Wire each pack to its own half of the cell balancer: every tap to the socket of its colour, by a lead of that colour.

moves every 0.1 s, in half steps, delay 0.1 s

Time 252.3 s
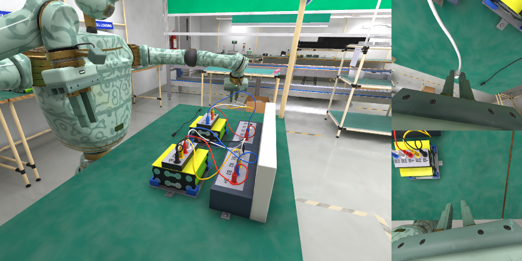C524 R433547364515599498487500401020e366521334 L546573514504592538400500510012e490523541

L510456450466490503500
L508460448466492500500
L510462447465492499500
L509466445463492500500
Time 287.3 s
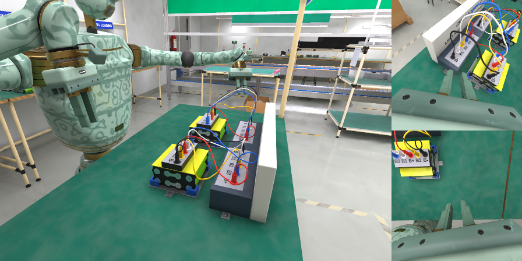C524 R433547364515599498487500401020e366521334 L551559499507575434400500490019e483528561

L436470533520470504500
L440476528518470506500
L438476526518468508500
L437474528518468508500
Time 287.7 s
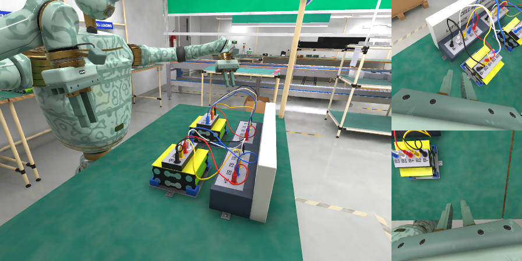C524 R433547364515599498487500401020e366521334 L537553506519583448406501467019e472522577

L437476528519468510500
L438476526518470511500
L438476526518470511500
L438476526516468513500
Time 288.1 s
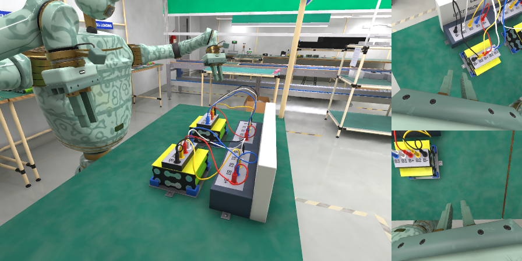C524 R433547364515599498487500401020e366521334 L523547512523590464416500445019e466518584

L437476525516468513500
L437478528516470515500
L437480528514470517500
L431486530514468517500
